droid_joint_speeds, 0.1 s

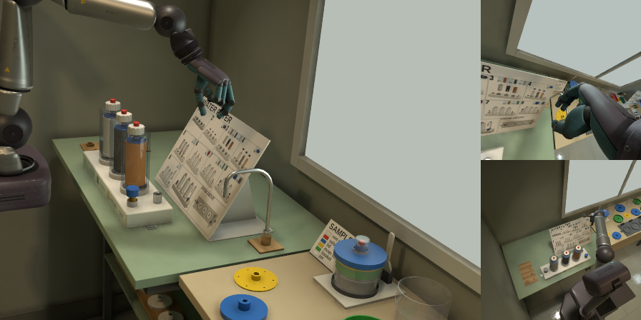R joints -5 9 -36 91 2 45 1, 506 -237 328, -3 -4 -100, 84 -54 0, 26, tips 15 26 124, 24 67 126, 6 67 126, -10 40 66, -21 39 60. Torso joints 626. Base. Camera -117 -1527 744, 45 82 -35, 89 -45 8

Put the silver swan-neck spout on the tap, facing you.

[-0.16, 0.68, -0.38, -0.50, -0.36, 0.29, 1.26, 0.72, 0.000, 0.000, 0.000, 0.000, 0.000, 0.000, 0.000, 0.000, 0.000, 0.000, 0.000, 0.000, 0.000, 0.000, 0.000, 0.000, 0.000, 0.000, 0.00]
